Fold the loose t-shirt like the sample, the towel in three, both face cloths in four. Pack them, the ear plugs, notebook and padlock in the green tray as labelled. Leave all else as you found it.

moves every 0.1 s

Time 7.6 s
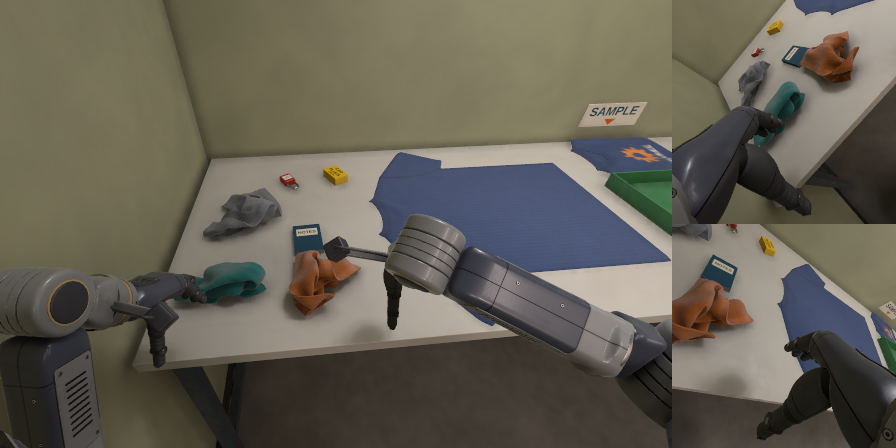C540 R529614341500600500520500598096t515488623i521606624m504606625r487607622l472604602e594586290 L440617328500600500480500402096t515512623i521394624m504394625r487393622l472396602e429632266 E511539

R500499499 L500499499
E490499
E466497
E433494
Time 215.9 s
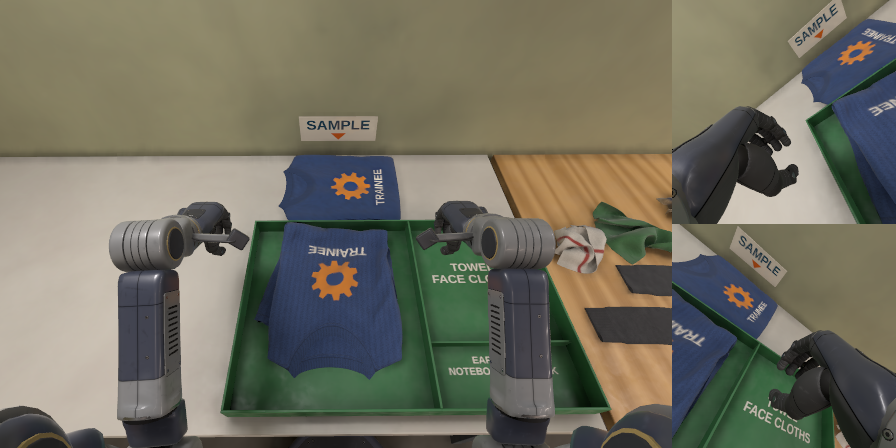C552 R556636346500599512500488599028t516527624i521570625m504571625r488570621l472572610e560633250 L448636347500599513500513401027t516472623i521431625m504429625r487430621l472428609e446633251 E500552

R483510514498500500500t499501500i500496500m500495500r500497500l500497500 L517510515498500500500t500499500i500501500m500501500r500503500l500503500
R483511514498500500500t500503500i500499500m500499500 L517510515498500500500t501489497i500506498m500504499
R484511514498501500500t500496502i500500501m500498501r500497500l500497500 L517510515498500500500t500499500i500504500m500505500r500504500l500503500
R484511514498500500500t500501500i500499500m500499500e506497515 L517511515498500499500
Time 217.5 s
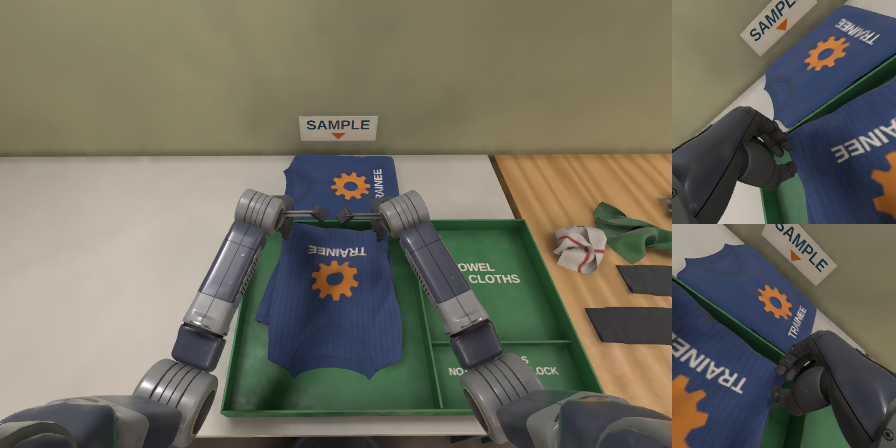C552 R529662369501600500500500600015t515532624i521561625m504561625r488562621l472564610e561627273 L475661370499600501500501400013t515467625i521439625m504439625r488438621l472436609e447628272 E500552

R499521508 L502523508
R500522507 L501524507500500500500
R500522506500500500500 L500523506
R500518504 L500519504
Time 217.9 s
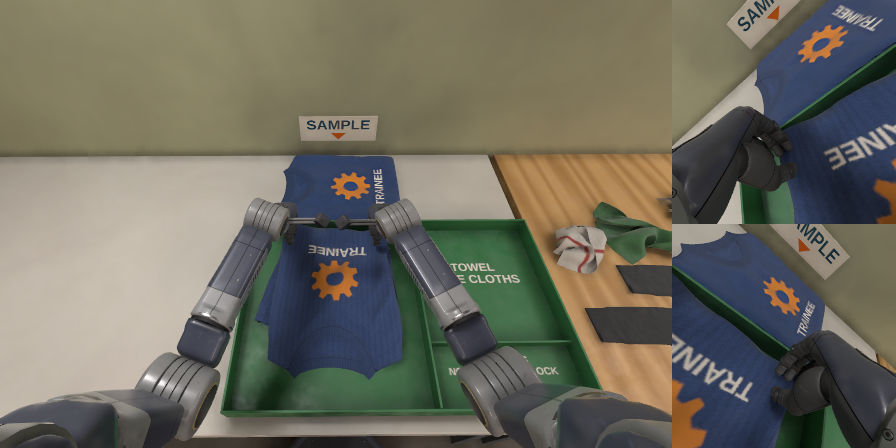C552 R529672373501600500500500600015t515532624i521561625m504561625r488562621l472564610e560626275 L475671374500600500500500400014t515468624i521439625m504439625r488438621l472436609e448627274 E500552

R500513502 L500513502
R500506501 L500506501
hold
hold
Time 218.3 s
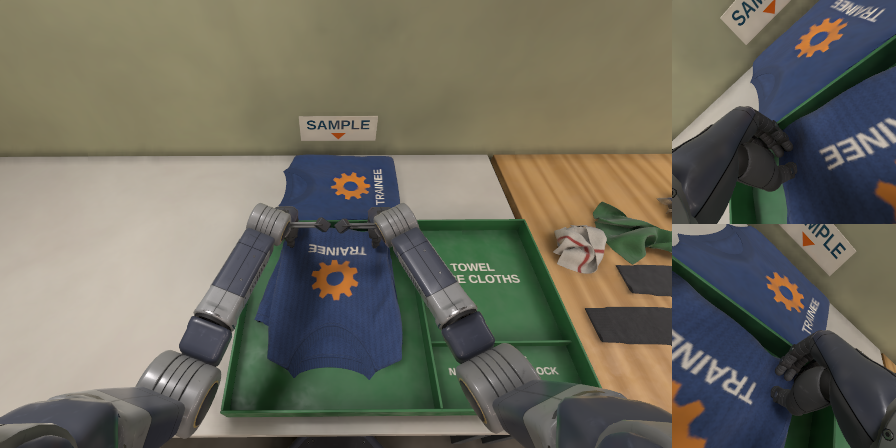C552 R529675374501600500500500600015t515532624i521561625m504561625r488562621l472564610e560626275 L475675375500600500500500400014t515468624i521439625m504439625r488438621l472436609e448627275 E500552

hold
R500500499 L500500499
R500502499 L500501499
R500503498 L500502499
R500503498
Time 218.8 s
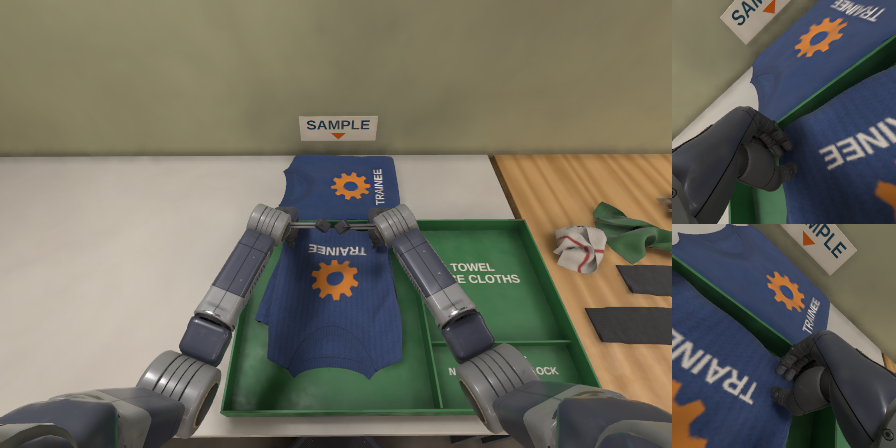C552 R529676374501600500500500600015t515532624i521561625m504561625r488562621l472564610e560626275 L475676375500600500500500400014t515468624i521439625m504439625r488438621l472436609e448627275 E500552

R500503499 L500501499
R500503499 L499501499t501499500
R500502499 L499501499
R500503499 L500502499
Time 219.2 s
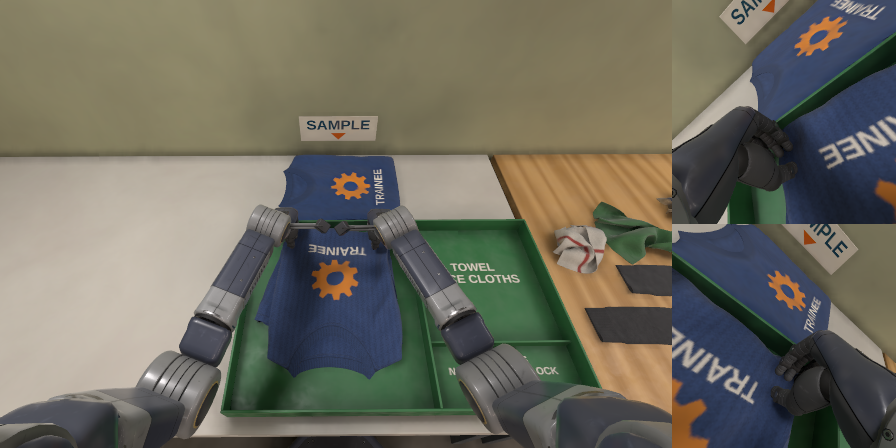C552 R529677374501600500500500600014t515532624i521561625m504561625r488562621l472564610e560626275 L475676375500600500500500400014t515468624i521439625m504439625r488438621l472436609e448627275 E500552

hold
R501503499
Rt501500500 L500501500
L500502500m500499501
R500503499t501501500
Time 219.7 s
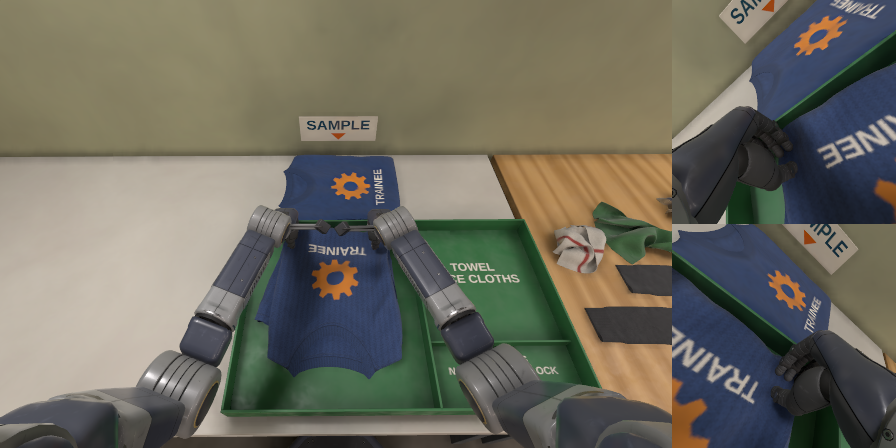C552 R529677374500600501500499600014t515532624i521561625m504561625r488562621l472564610e560626276 L475677375500600500500500400014t515467624i521439625m504439625r488438621l472436609e448627275 E500552

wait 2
Rm500501501
Ri500501501 Lt500501500
R501498498t502501500 L500497499m500498500
R501491498t502500500i500502501m500502501r500501500l500501500 L500491499
R501484497499499501500i500503500m500502500 L500484498500501500500t500501500i501499500m500497500r500499500l500499500
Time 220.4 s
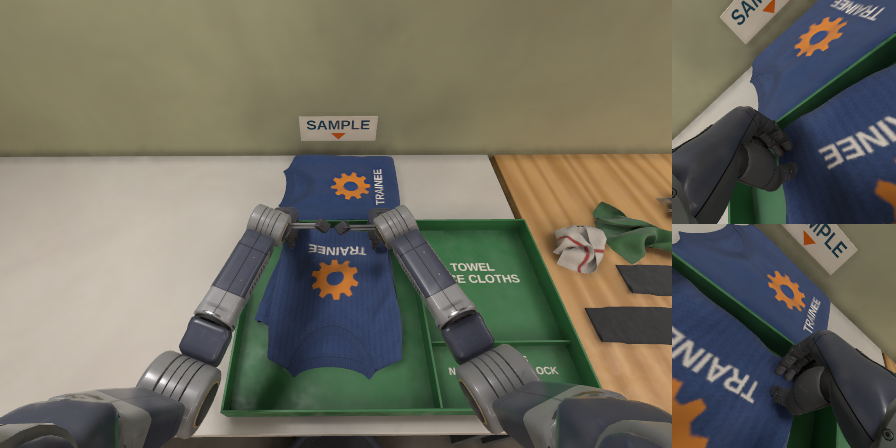C552 R529676374501600500500500600014t516533624i521562626m504562626r488562621l472564610e560626275 L475675375500600500500500400015t515468624i521439625m504438625r488438621l472436609e448627275 E500552

R500477496499498501500t500500499i500500499m500501500r500500501l500500499 L500477497500502500500i500499500m500499500
R500476493500494500500t499495500i500504499m500504499r500505500l500505500 L500477495500506500500t500505500i500495500m500496500r500495500l500495500
R501480492500488500500t499497500i500501500m500501500r500502500l500502500 L499481494500512500500t500502500i500498500m500499500r500498500l500498500
R502484490500485500500t499491500i500508500m500507499r500508500l500508500 L497485492500515500500t500508500i500492500m500493500r500492500l501492500
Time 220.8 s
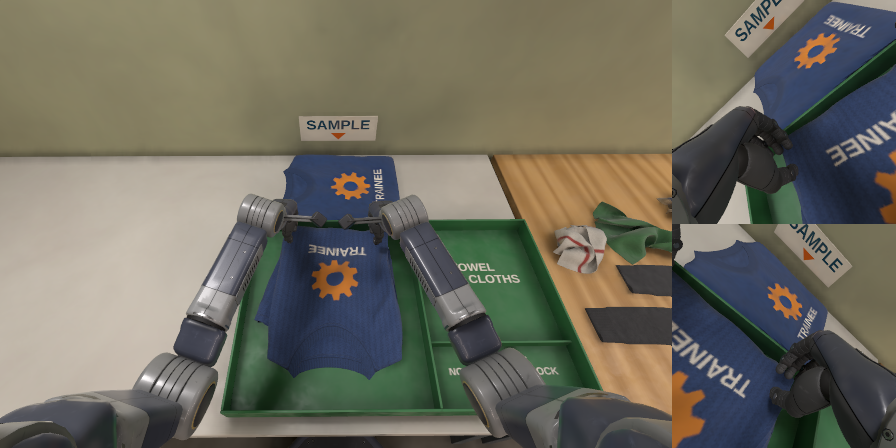C552 R529667371500600500490500600021t516529624i521565625m504565625r488565622l472567609e562627274 L475666373500600500490500401021t515471624i521435625m504435625r487434621l472433609e446627274 E500552

R503486490500485500500t499496500i500504500m500503500r500503500l500503500 L494486491500515500500t500503500i500497500m500497500r500497500l500497500
R503487487500485500500t500492500i500508500m500508500r500508500l501508500 L493487489499515500500t500508500i500492500m500493500r500492500l500492500
R503487485500485501500t500497500i500504500m500504500r500504500l500503500 L491487487500515499500t500503500i500496500m500496500r500497500l500497500
R504489483500485501500t500492500i500508500m500508500r500508500l500508500 L489488485500515499500t500507500i500493500m500493500r500493500l500493500
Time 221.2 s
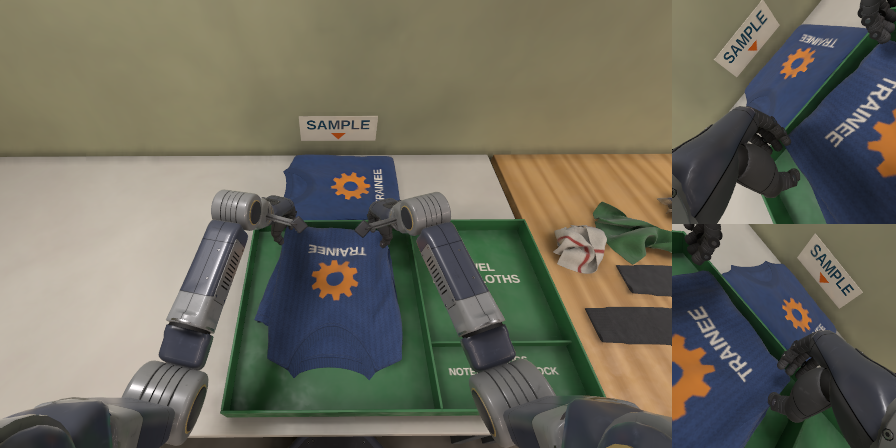C552 R530661366500600500468500595035t515522624i521572625m504572625r488572622l472574609e564628270 L472661369500600500467500406035t515478624i521428625m504428625r487427622l472426609e443628271 E500552

R506489482500485500500t500496500i500504500m500505500r500504500l500504500 L488490484500515500500t500504500r500496500l500497500
R506491479500485500500t500492500i500507500m500507500r500507500l500507500 L487491482500516500500t500507500i500493500m500493500r500493500l500493500
R506493478499485500500t500496500i500504500l501503500 L485492481500516500500t500504500l500493500
R507494476499484500500t500492500i500507500m500507500r500507500l500507500 L482494480499515500500t500507500i500494500m500494500r500494500l500493500
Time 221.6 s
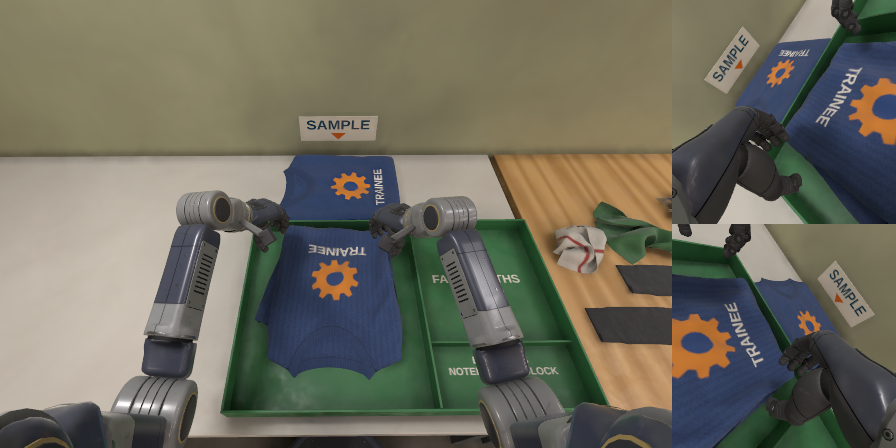C552 R532657358500600500447500585050t515515624i521579625m504580625r488580622l472581610e566629265 L466657362500600501446501416049t515484624i521421626m504420625r487420622l472418609e441629268 E500552

R508495475500484500500i500504500l500508499 L481496478499515500500t500506500i500496500m500495500r500495500l501494500
R507497477500487500500t500492500i500507500m500506500r500507500l500507499 L483497479500513500500t500508500i500494500m500494500r500494500l500495500
R506499481499491500500t500492500i500508500m500507500r500508500l501504499 L487498483500510500500t500509500i500492500m500492500r500492500l500494499
R504499488499494500500m500506500 L492499489499506500500
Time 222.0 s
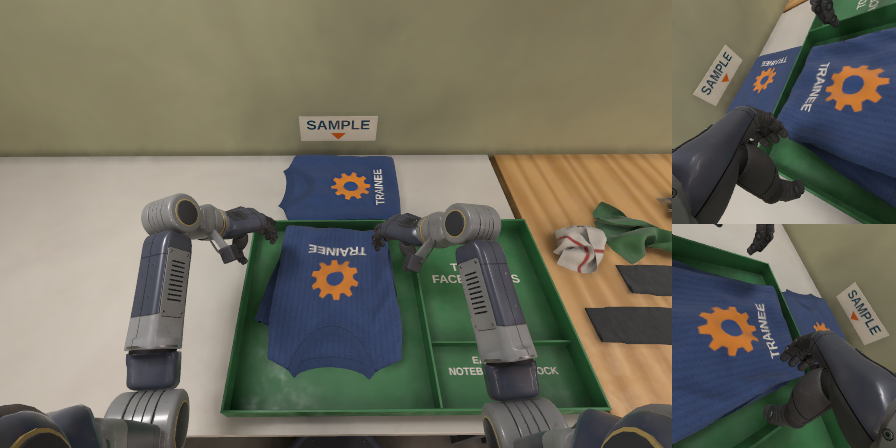C552 R535656348500600500431500572066t515506624i521588626m504587625r487588622l473590609e566631260 L459655353500600501430501428065t515493625i521413626m504413625r487413622l472410609e439630264 E500552

L497500496r500496500
R500500499
hold
Rl500501500 Lt500501500i500498500m500499500r500499500l500498499
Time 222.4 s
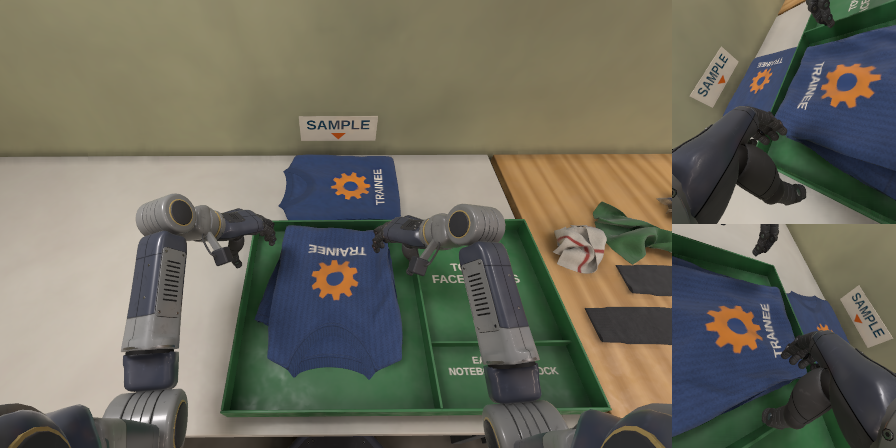C552 R536656347500600499429500571073t515503624i521591626m504591625r487591622l473590608e566631259 L458655352500600500429500430072t515497625i521410626m504409625r487409622l472408608e439630264 E500552

R497499495500498500500t500498500i500501500m500501500r500501500l500502500 L499499497500502500500r500498500
R493500489500496500500t500499500 L498499495500504500500t500501500m500499500
R488500481500493500500t500497500i500504500m500504500r500504500l499504498 L496500492500507500500t500503500i500497500m500497500r500497500l500496498
R484501475500489500500t500499500i500501500m500501500r500501500l499502499 L494500488500511500500t501501500i500499500m500498500r500499500l500497499
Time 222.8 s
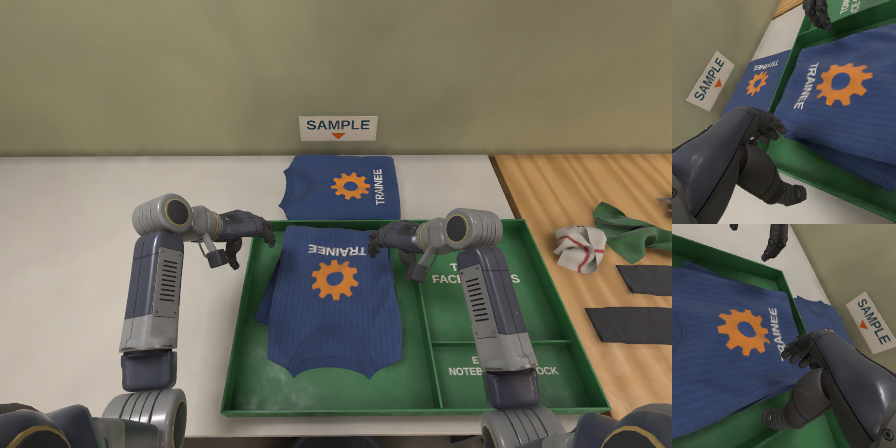C552 R533656343500600499425500566076t515501624i521592626m504592625r487593622l473592608e565632257 L457655351500600500425500434076t514499625i521407626m504408625r487407622l473409608e438630264 E500552

R482502473500488500500t500495500i500505500m500505500r500505500l499506497 L493501486500513500500t501505500i500496500m500495500r500496500l499494497
R481503472500487500500t500498500i500501500m500501500r500501500l499504499 L494501486500513500500t500501500i500499500m500498500r500499500l499496498
R481503473500487500500t500494500i500505500m500506500r500506500l500507497 L494501485500512500500t500505500i500495500m500495500r500494500l499494497
R482504475500487500500t500498500i500502500m500501500r500501500l500504498 L494502485500512501500t500502500i500498500m500498500r500498500l500496498
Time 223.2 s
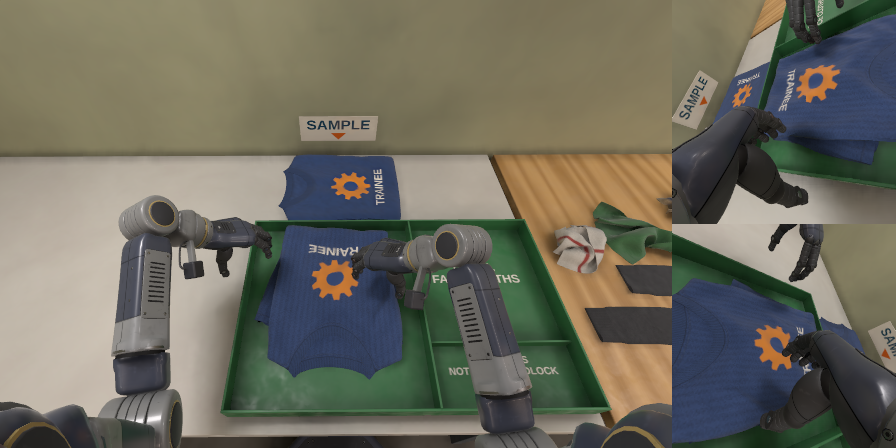C552 R524657331500600500414500550084t515497624i521596626m504596625r487597622l472596607e562633251 L454656345500600500414500450084t515503625i521404626m504404626r487403622l473406607e437630263 E500552

R482505476500488500500t500495500i500506500m500506500r500506500l500506497 L494502485500513501500t500506500i500494500m500494500r500494500l500493497
R483505477500488500500t501498500i500503500m500502500r500501500l499502499 L494502484500513500500t500503500i500497500m500498500r500499500l499495498
R483506478500487500500t501495499i500504499m500506500r500506500l499505498 L494503483500512500500t500505499i500495499m500494500r500494500l499493497
R483507479500487500500t500498500i499500500m500502500r500502499l500502499 L495503483500512500500t500501500i499499500m500498500r500498500l499497498
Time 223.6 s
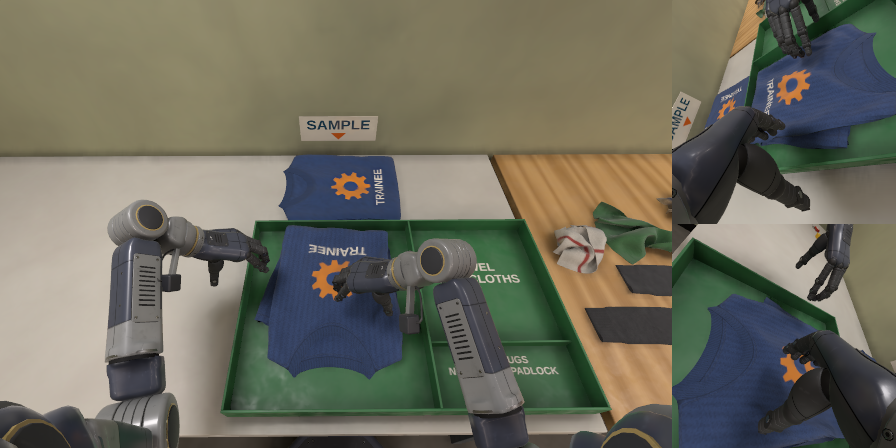C552 R516660322500600500406500533093t515492624i521600626m504601625r487601622l472601604e560633246 L451657338500600500405500467094t515508624i521399626m504399626r487399622l472400605e437630262 E500552

R484508479500488500500t500495499i500506498m500506500r500506499l500504498 L495503483500512500500t500504499i500495499m500495500r500495500l500495497
R484508481500488500500m500504500 L495503482499512500500
R484511482500489500500r500503500 L495504482499511500500
R485515483500491500500 L495506481500509500500
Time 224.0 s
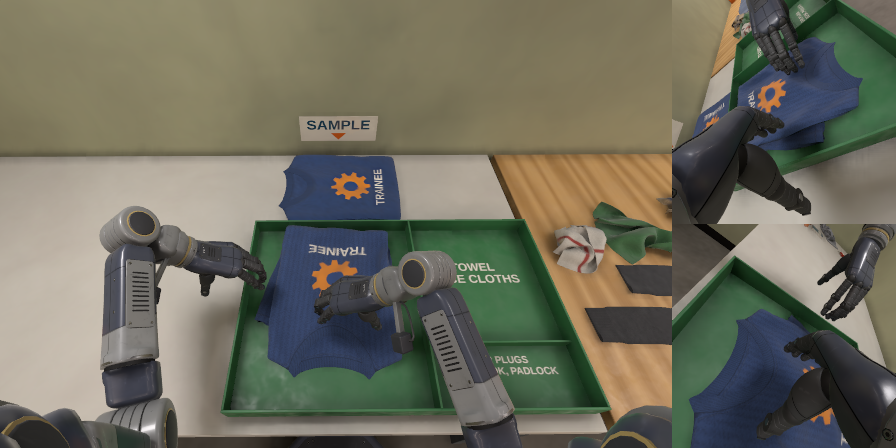C552 R509664313501600500401501515096t515488623i521604625m504606625r487607621l472604602e559633244 L449659331500600500401500485096t515512623i521396625m504394626r487394622l473397603e437631260 E500552

R485519484500492500500 L495507480500508500500l499498499
R485523485500492501500 L495508479500508500500
R488521487500493501500 L496507482500507501500
R492516491500495500500 L498506486499506501500
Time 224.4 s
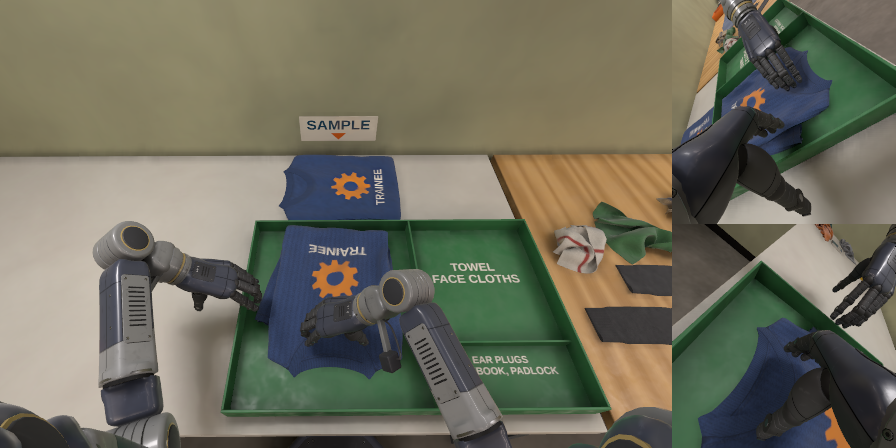C552 R503673307500600500400500503096t515487623i521605625m504606625r487607621l472605602e558633241 L446663323500600501400500497096t515512623i521396625m504394626r487394622l472396602e439632256 E500552

R495510494500497500500 L499504491
R498504497 L500501496500501500500
L500499499
hold
hold
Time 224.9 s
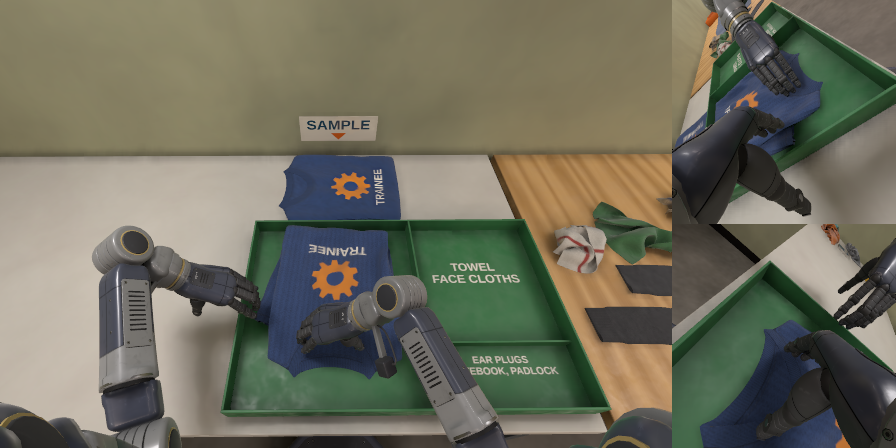C552 R501676306500600500400500501096t515487623i521605625m504606625r487607621l472605602e558633240 L446664321499600500400499500096t515512623i521396625m504394626r487394622l472395602e439632254 E500552

hold
hold
R502500500
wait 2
R500499499
hold
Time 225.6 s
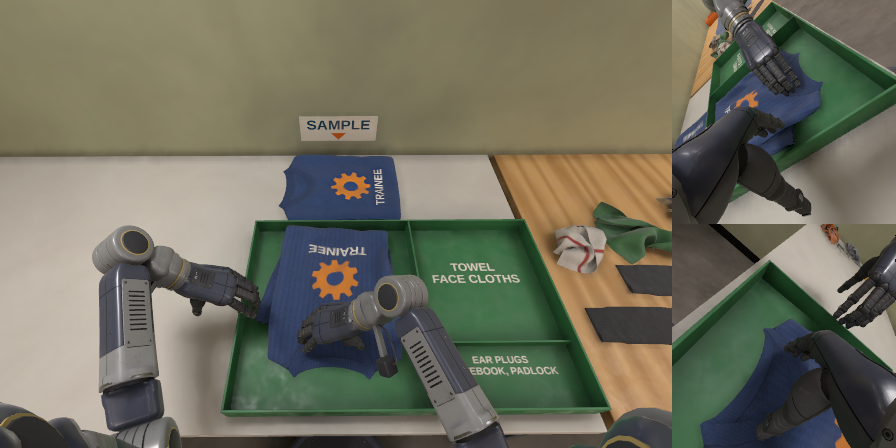C552 R501676306500600500400500501096t515487623i521605625m504606625r487607621l472605602e558633240 L446664321499600500400499500096t515512623i521396625m504394626r487394622l472395602e439632255 E500552

R500501499
R500503499
R501503499
R501503499
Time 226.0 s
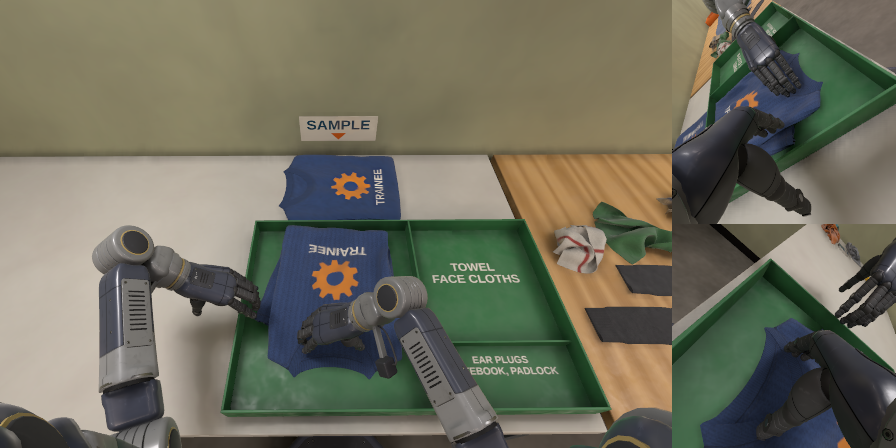C552 R501677306500600500400500501096t515487623i521605625m504606625r487607621l472605602e558633240 L446664321499600500400499500096t515512623i521396625m504394626r487394622l472395602e439632255 E500552

R500503499
R500502499
R501502499
R501503499
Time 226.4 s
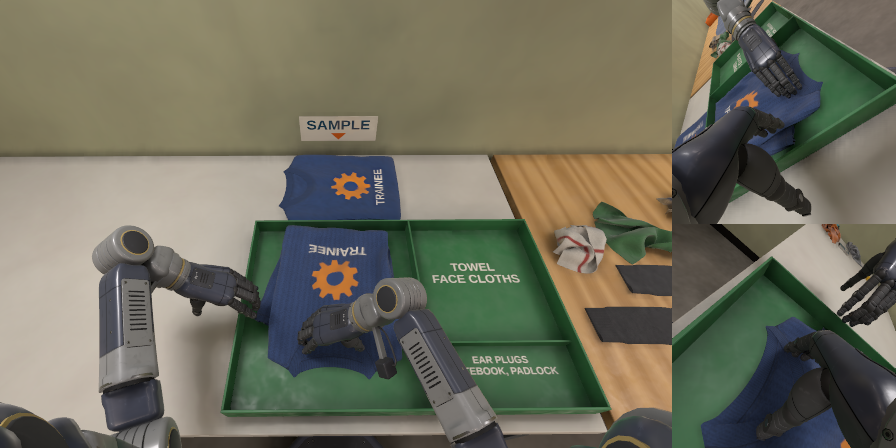C552 R501678306500600500400500501096t515487623i521605625m504606625r487607621l472605602e558633240 L446664321499600500400499500096t515512623i521396625m504394626r487394622l472395602e439632255 E500552

R500503499
R500503499
R500503499
R501503499
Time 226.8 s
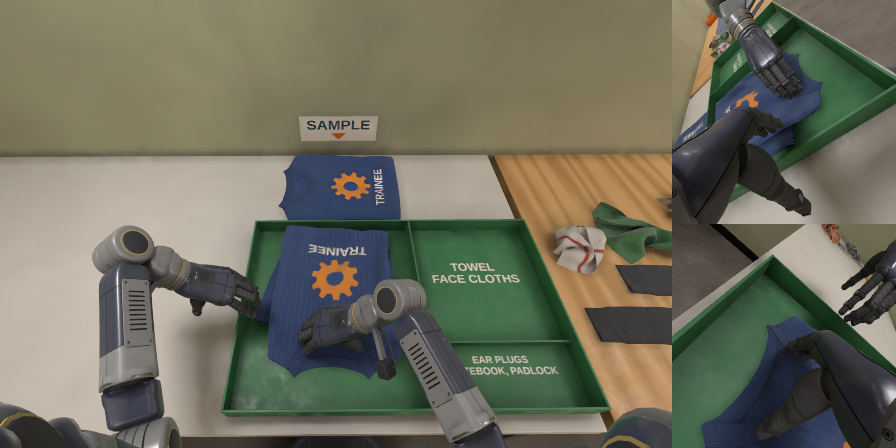C552 R501679306500600500400500501096t515487623i521605625m504606625r487607621l472605602e557633240 L446664321499600500400499500096t515512623i521396625m504394626r487394622l472395602e439632255 E500552

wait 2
Rm501500500
hold
Rt500501500
hold
Rm500499501
hold
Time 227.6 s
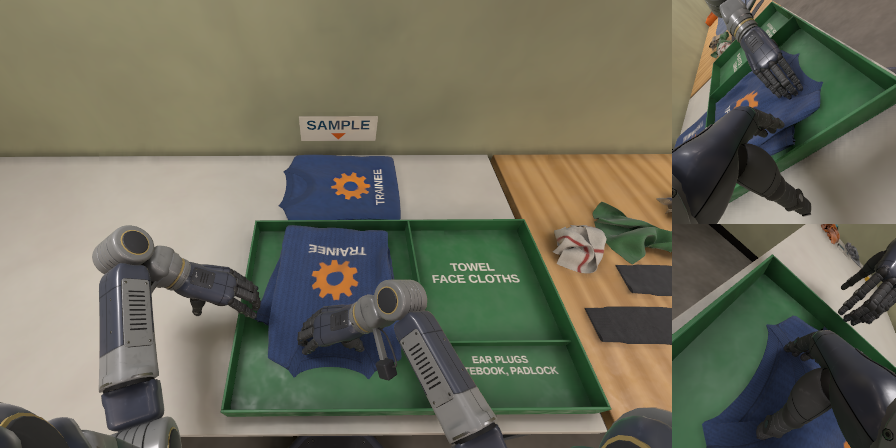C552 R501679307499600500400499501096t515488623i521605625m504607625r487607621l472605602e557633240 L446664321499600500400499500096t515512623i521396625m504394626r487394622l472395602e439632255 E500552

R500502498
R501502496
R501502494
R501502493
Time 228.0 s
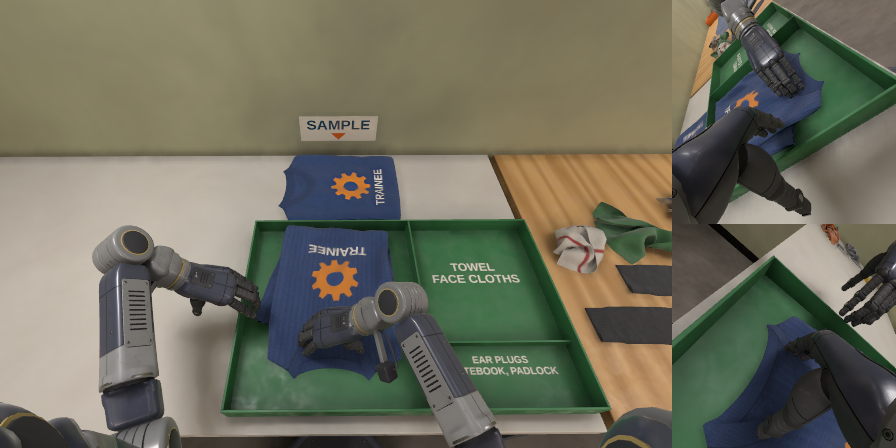C552 R501679305499600501400499501096t515488623i521605625m503607625r487607621l472605602e557633238 L446664321499600500400499500096t515512623i521396625m504394626r487394622l472395602e439632255 E500552

R502502491499499498500m501498501
R502502490
R502502490t500501500
R502503490t500500501
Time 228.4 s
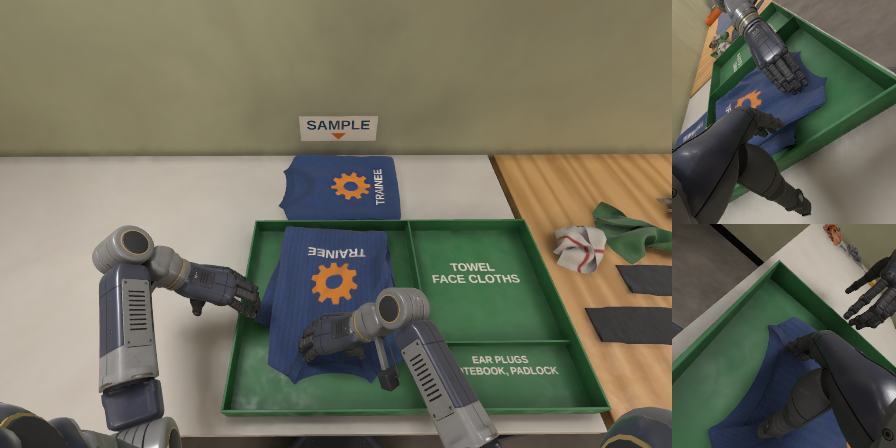C552 R502679302499600500400499501096t515489623i521605625m503607625r487607621l472605602e556633235 L446664321499600500400499500096t515512623i521396625m504394626r487394622l472395602e439632255 E500552

R502503491t500499500m502497501
R502502493
R502502494
Rm502496501
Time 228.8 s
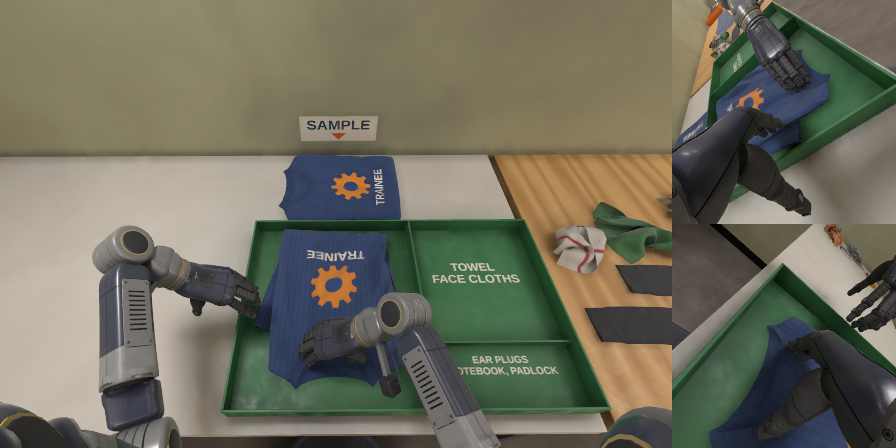C552 R502679300499600500400499501096t515487623i521605625m504607625r487607621l472605602e555633232 L446664321499600500400499500096t515512623i521396625m504394626r487394622l472395602e439632255 E500552

hold
hold
hold
hold
hold
Rm501496501
hold
hold
Rm501495501
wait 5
L500503499
L500507499
L500511499
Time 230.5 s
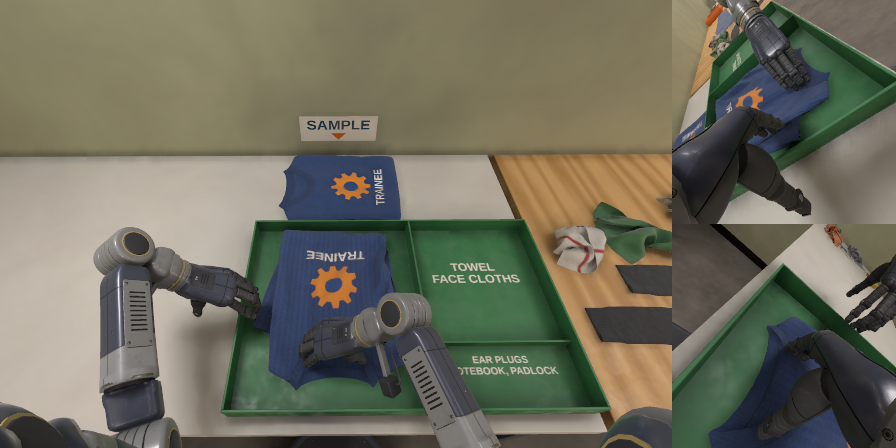C552 R502679300500600500400500500096t515487623i521605625m504606625r487607621l472605602e555633232 L446665321500600500400500500096t515512623i521396625m504394626r487394622l472395602e439632254 E500552

L500514500
L500515500
L501515499
L501515499500500499500
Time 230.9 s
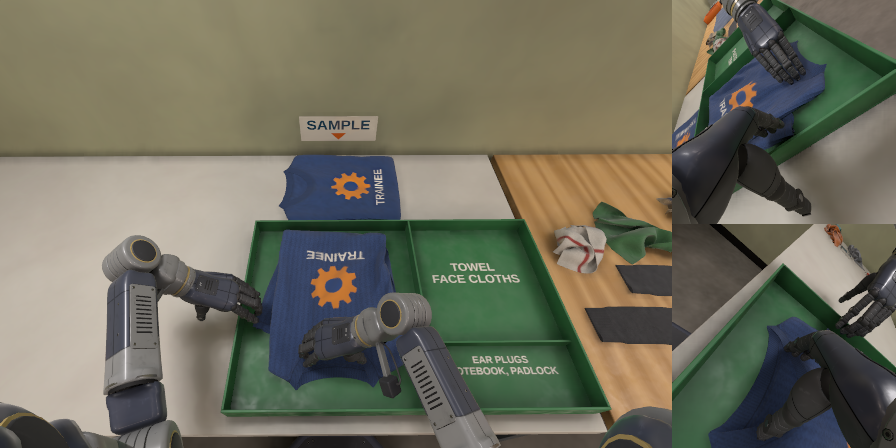C552 R502679300500600500400500500096t515487623i521605625m504606625r487607621l472605602e555633232 L446672321500600500400500500096t515512623i521396625m504394626r487394622l472395602e440632253 E500552

L500515500
L499512500
L500508500
hold
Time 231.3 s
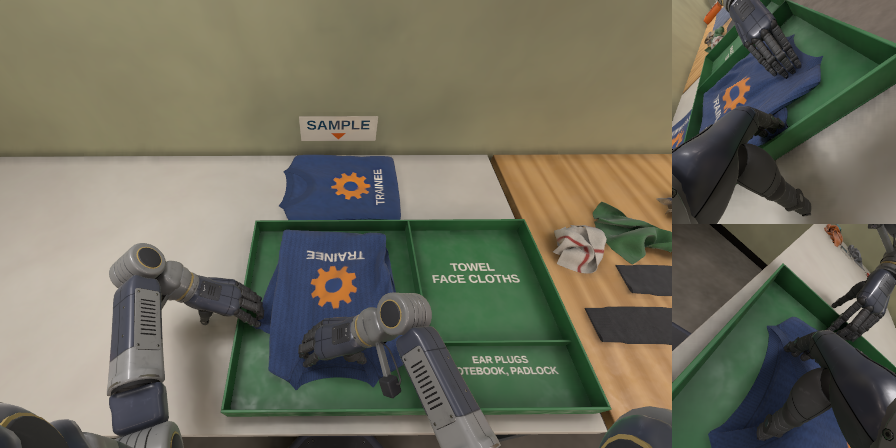C552 R502679300500600500400500500096t515487623i521605625m504606625r487607621l472605602e555633232 L446678321501600500400501500096t515512623i521396625m504394626r487394622l472395602e440632253 E500552

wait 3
L500500499
hold
hold
L501501499
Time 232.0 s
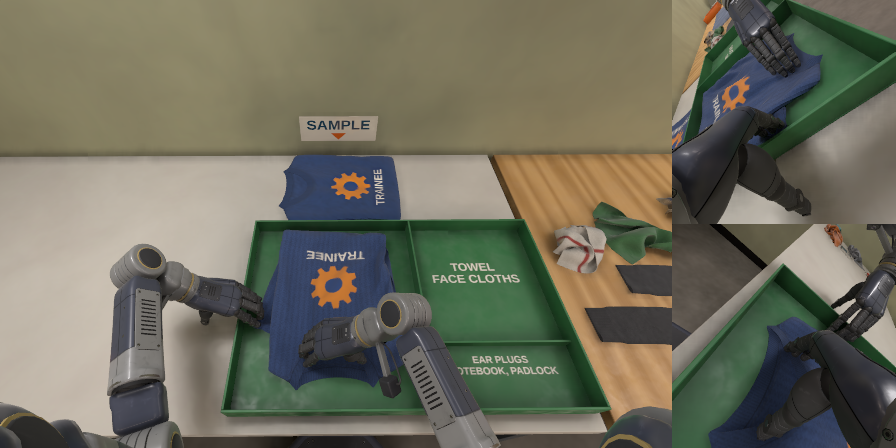C552 R502679300500600500400500500096t515487623i521605625m504606625r487607621l472605602e555633232 L445678321500600500400500500096t515512623i521396625m504394626r487394622l472395602e440632253 E500552

Rm501497501
L501501499m501500499
L500501499
hold
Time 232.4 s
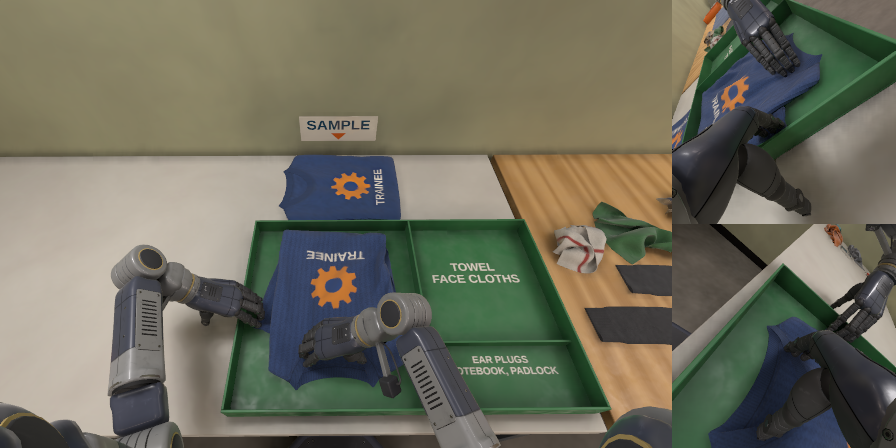C552 R502679300500600500400500500096t515487623i521605625m504606625r487607621l472605602e555633232 L446678321501600500400501500096t515512623i521396625m504394625r487393622l472395602e440632253 E500552

hold
hold
Lm500500501
hold
Rm500497501 Lm499500501
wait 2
L502500499
L504500499
L506500499
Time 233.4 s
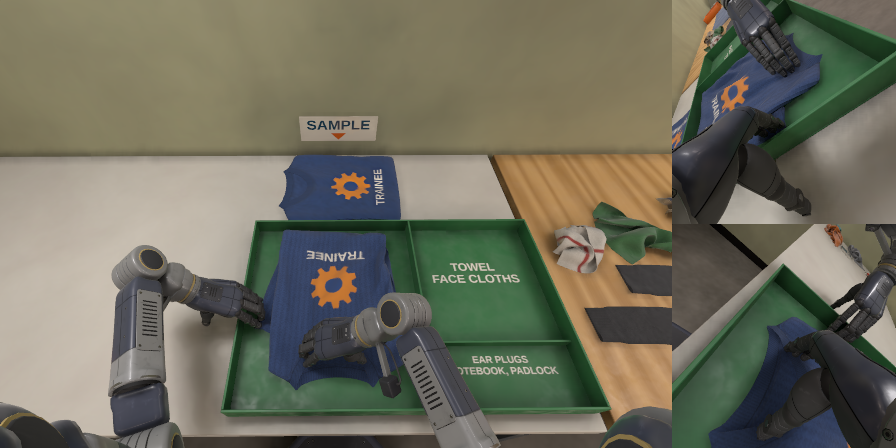C552 R502679300500600500400500500096t515487623i521605625m504606625r487607621l472605602e555633232 L446678321501600500400501500096t515512623i521396625m504394626r487393622l472395602e441632253 E500552

L507500498
L507500498
Rm501497501 L507500498
L507500497500500501500m500500499
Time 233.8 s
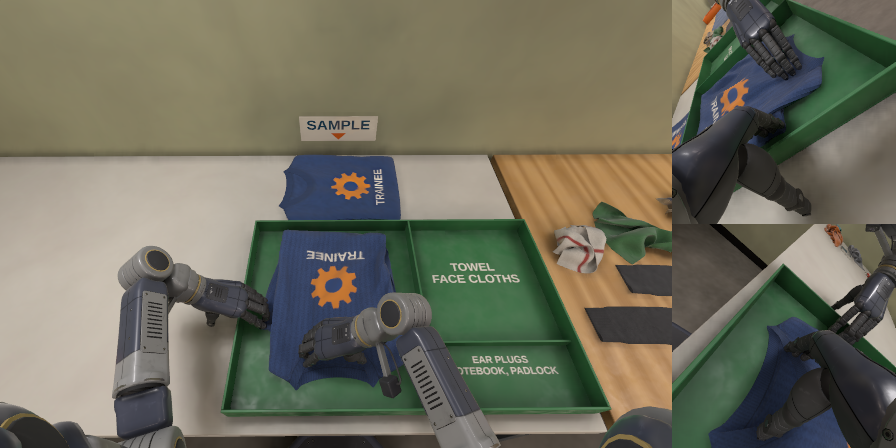C552 R502679300499600500400499500096t515487623i521605625m504606625r487607621l472605602e555633232 L449679321500600500400500500096t515512623i521396625m504394626r487394622l472395602e442633252 E500552

L507500497
L508500498i500498499
L508500498
L507500498i500497499
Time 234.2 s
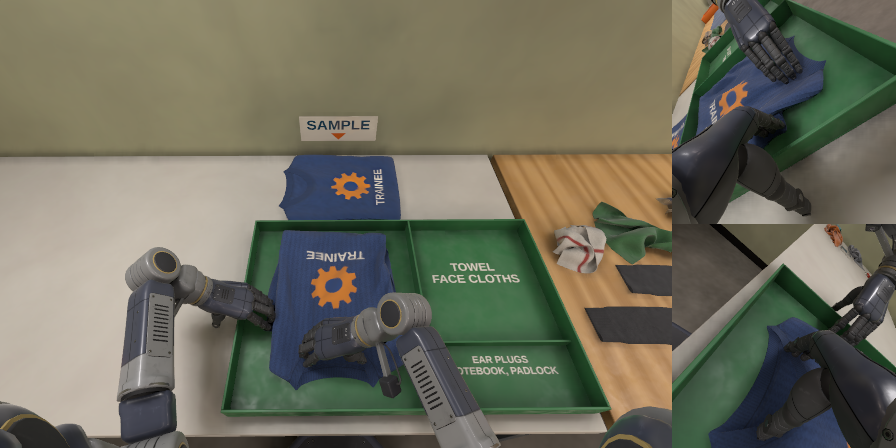C552 R502679300499600500400499500096t515487623i521605625m504606625r487607621l472605602e555633232 L452679320500600500400500500096t515512623i521397625m504394625r487394622l472395602e443633251 E500552

L507500498i500495498m501499500
L506499498
L504499499i500496499
L502500499i500497499m500499501
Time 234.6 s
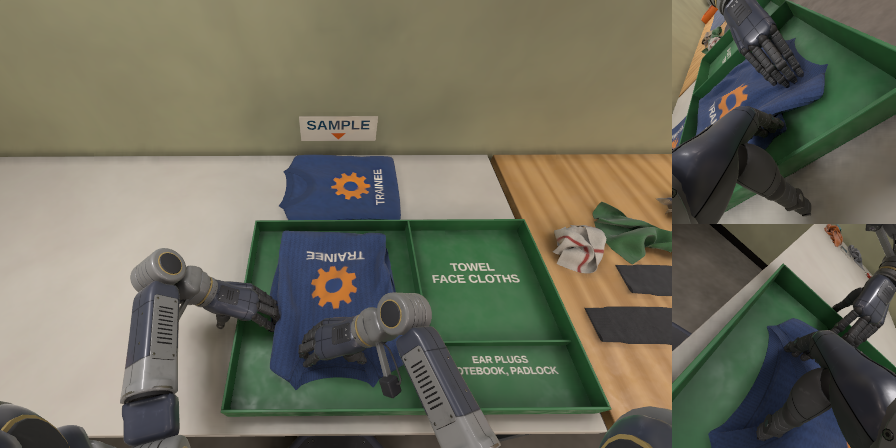C552 R502679300499600500400499500096t515487623i521605625m504606625r487607621l472605602e555633232 L454678319500600500400500500096t515512623i521395624m504394625r487394622l472395602e444633250 E500552

Li500499500
hold
hold
hold
L495499500500501500500
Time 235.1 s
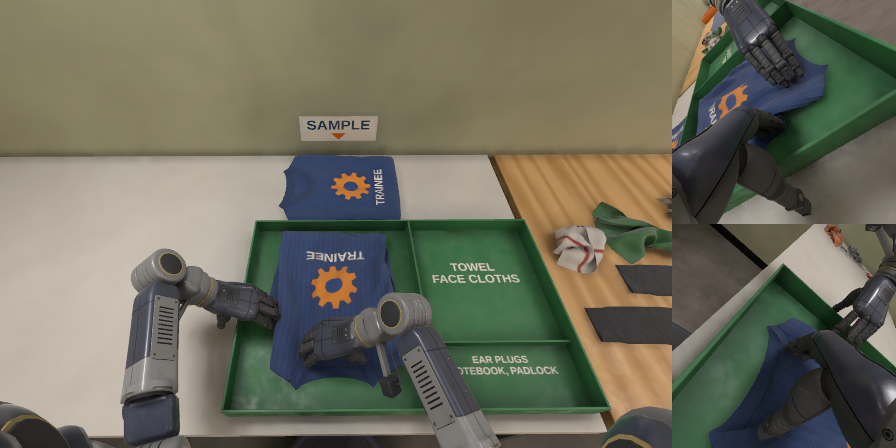C552 R502679300499600500400499500096t515487623i521605625m504606625r487607621l472605602e555633232 L454678319500600500400500500096t515512623i521394624m504393626r487394622l472395602e444633250 E500552

L490497500
L490493499
L492487499m500501499
L495481499
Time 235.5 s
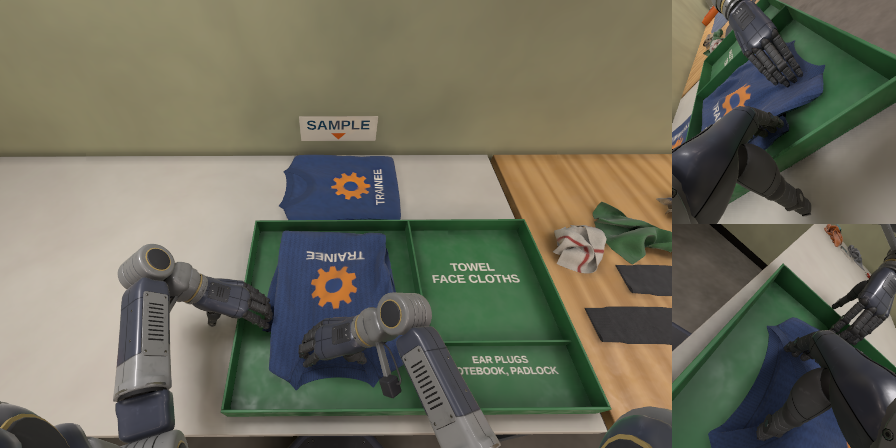C552 R502679300499600500400499500096t515487623i521605625m504606625r487607621l472605602e555633232 L450674319500600500400500501096t515512623i521394624m504394625r487394622l472395602e442633251 E500552

L496478499500499500500
L496478500500495500500
Rm501498501 L496480501500490500500
L496482501500487499500
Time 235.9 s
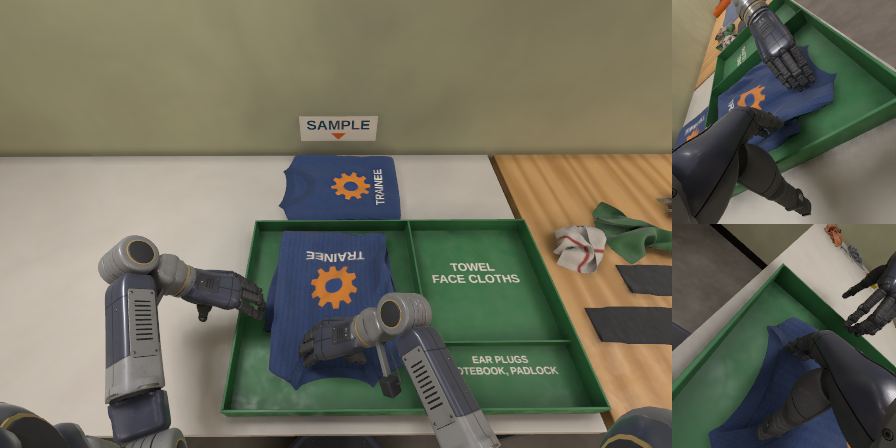C552 R502679300499600500400499500096t515487623i521605625m504606625r487607621l472605602e555633232 L448665320500600500400500490096t515512623i521394624m504394625r487394622l472395602e442633251 E500552

L496483502500486499500
L495483504500485499500
L495484506500485499500
L495485507500485499500
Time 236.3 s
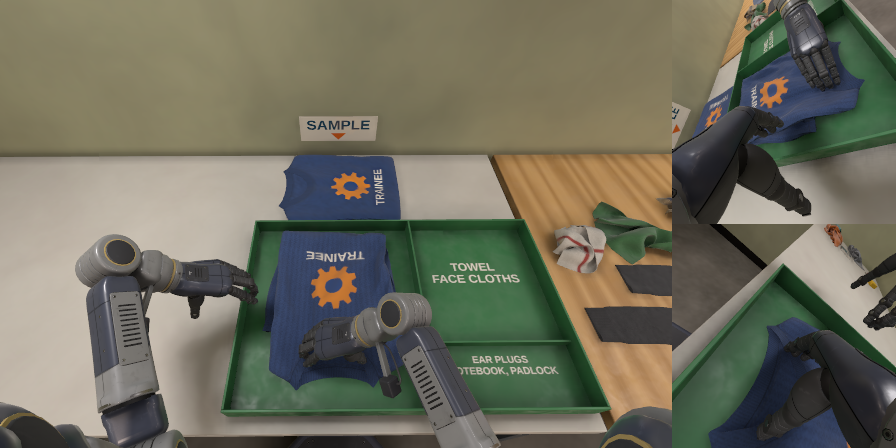C552 R502679300499600500400499500096t515487623i521605625m504606625r487607621l472605602e555633232 L446658322502600500405502468096t515512623i521394624m504394625r487394622l472395602e443633251 E500552

L495485508501485499500
L495486509501485500500
L495488509500486500500
L496490508500489499500
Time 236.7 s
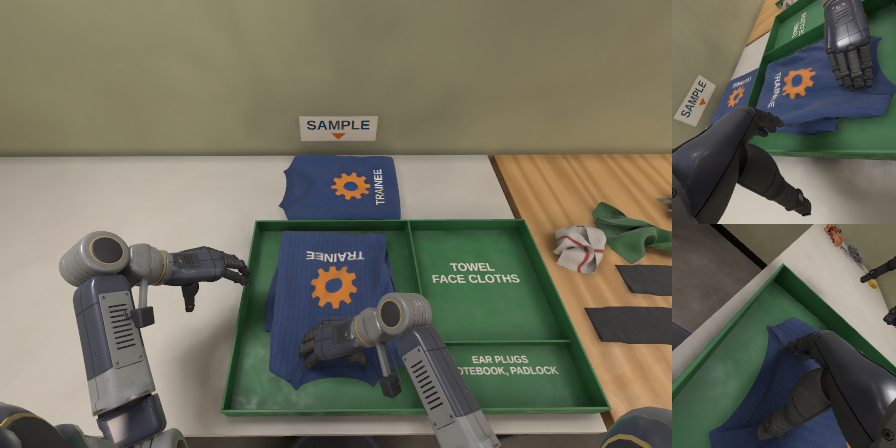C552 R502679300499600500400499500096t515487623i521605625m504606625r487607621l472605602e555633232 L444652326503600501415503448096t515512623i521394624m504394625r487394622l472395602e443633251 E500552

L497493506500492499500
L499496503501495500500
hold
L500500499
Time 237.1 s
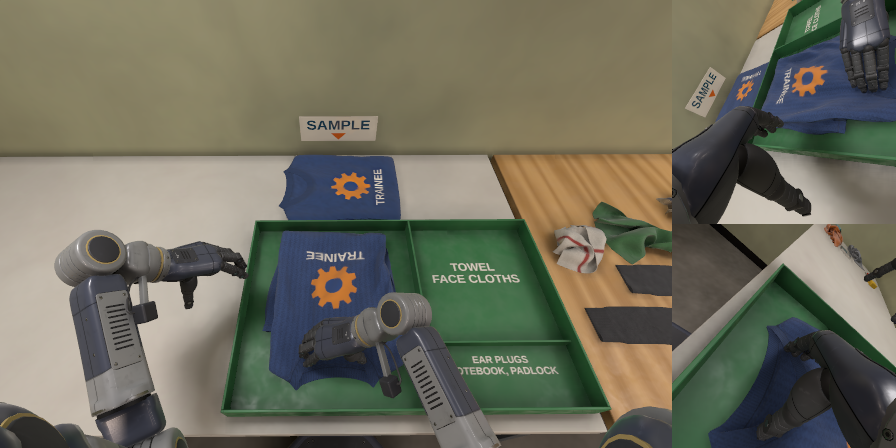C552 R502679300499600500400499500096t515487623i521605625m504606625r487607621l472605602e555633232 L443651328503600502418504443096t515512623i521394624m504394625r487394622l472395602e443633251 E500552

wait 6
Rm500498501
L501500499500501500500
L501501498500504500500
L501503496500507501500
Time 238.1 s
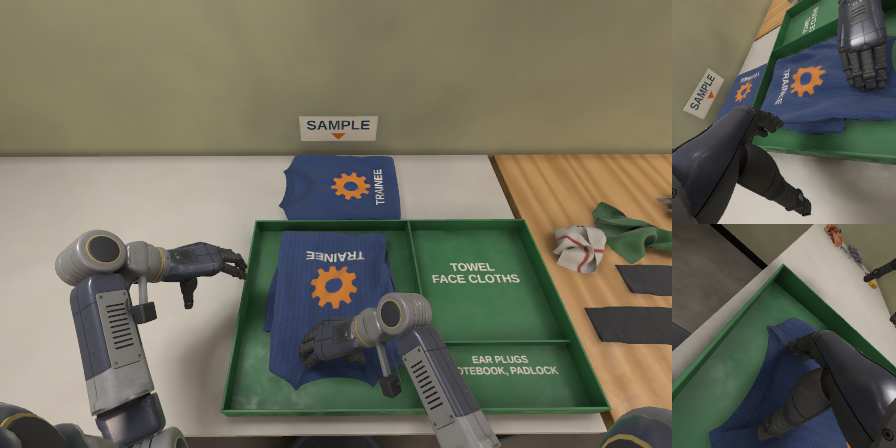C552 R502679300499600500400499500096t515487623i521605625m504606626r487607621l472605602e555633232 L443651328503600502416504446096t515512623i521394624m504394625r487394622l472395602e443633251 E500552

L501506495499511501500
L501508494499514501500
L501511494500516501500
L502513495500516501500
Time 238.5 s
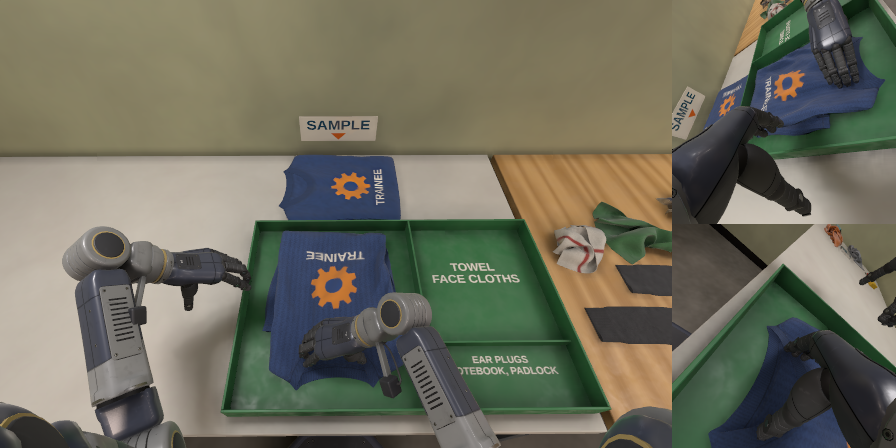C552 R502679300499600500400499500096t515487623i521605625m504606626r487607621l472605602e555633232 L443655325502600501407502463096t515512623i521394624m504394625r487394622l472395602e441632253 E500552

L502514496500515500500
Rm501498500 L502516496499516500500
L502517496499516501500
L501518497500515501500
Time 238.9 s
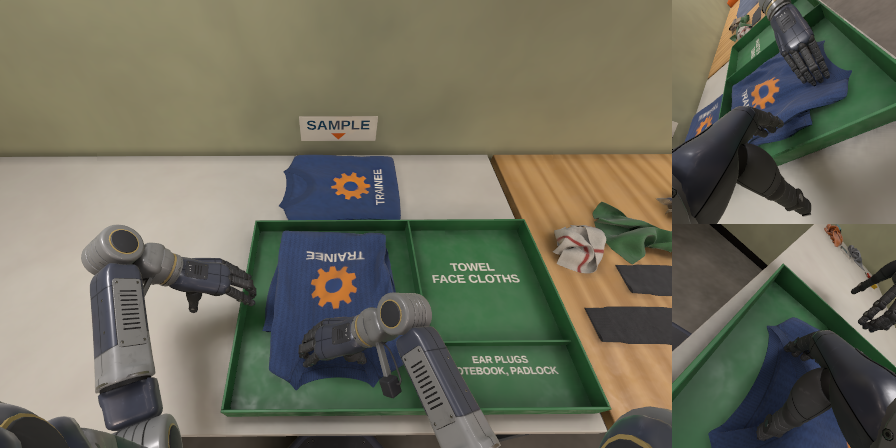C552 R502679300499600500400499500096t515487623i521605625m504606625r487607621l472605602e555633232 L444663324501600499401501487096t515512623i521394624m504394625r487394622l472395602e439632256 E500552

L501519498500512501500
L502521499500509501500
L502524499
L502525499
